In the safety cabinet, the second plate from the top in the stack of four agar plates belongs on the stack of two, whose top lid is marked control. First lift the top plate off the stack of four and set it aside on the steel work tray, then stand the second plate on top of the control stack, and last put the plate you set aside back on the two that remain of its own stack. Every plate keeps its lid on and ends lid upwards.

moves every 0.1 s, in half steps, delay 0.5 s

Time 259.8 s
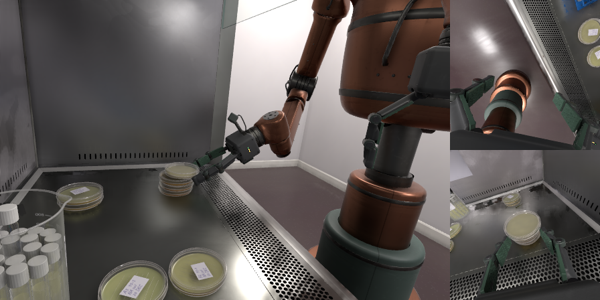C516 R485564411420553472467500595075e575498502 L577528337500600500408500539138e657441310

R513478499
R533474497
R556478493500498500500
R583492488e548492507
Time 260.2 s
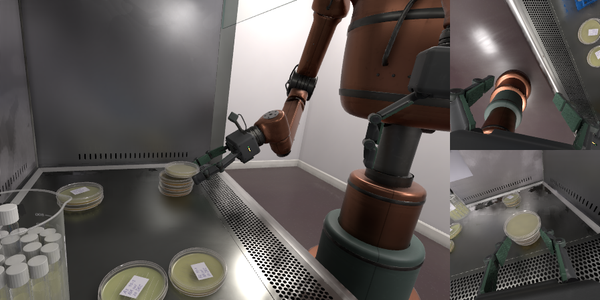C516 R485563412420553472467500595075e575498502 L577528337500600500408500539138e657441310

R602504484502496499500
R613512480501496497500
R616514480501496497500
R620516478501496497500e558490496
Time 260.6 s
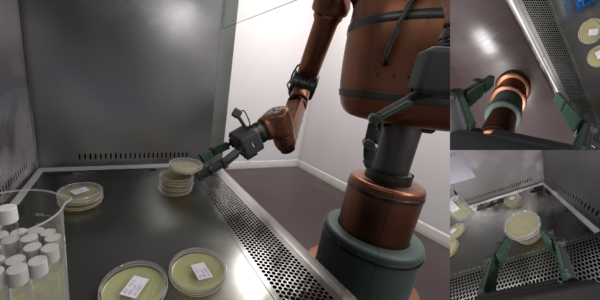C516 R489560411420553472467500594075e577497503 L577528337500600500408500539138e657441310

R618522479501496497500
R604532480501496497500
R586546484501496497500
R554552489
